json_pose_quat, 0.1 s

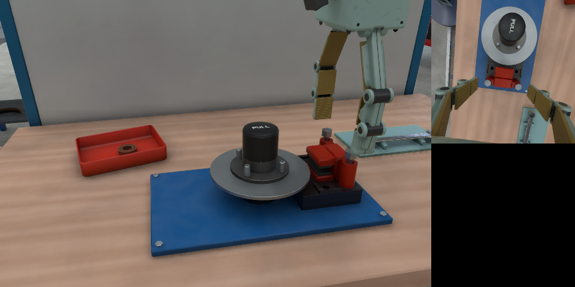R 652 -596 129, 1 0 -100, 100 0 1, 130. Camera 144 -305 372, 89 -14 -44, -16 -99 -3
{"arm": {"position": [0.652, -0.596, 0.129], "rotation": [0.000, 0.707, 0.707, 0.003], "gripper": 0.130}}

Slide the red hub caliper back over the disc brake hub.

{"arm": {"position": [0.651, -0.595, 0.102], "rotation": [-0.001, 0.707, 0.707, -0.001]}}
